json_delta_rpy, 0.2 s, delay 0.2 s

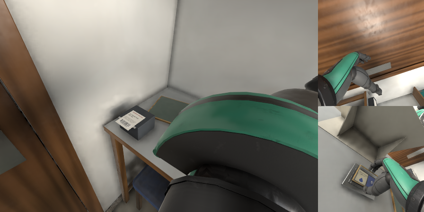R -206 -633 966, 8 7 -99, 20 98 8, 54, tips 15 11 125, 24 80 125, 6 80 125, -10 42 56, -22 42 51. L 345 220 1103, 21 -91 36, -98 -19 8, 96, tips 15 12 123, 21 -106 124, 4 -106 125, -13 -107 122, -28 -104 102. Base. Head -60 33. Camera 83 -78 1351, 37 -73 -58, -86 -50 8

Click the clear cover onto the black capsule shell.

{"right": {"position": {"x": 1.3, "y": 0.9, "z": -5.1}, "rotation": {"roll": 0.0, "pitch": -0.1, "yaw": -0.1}, "grip": 0.41}}
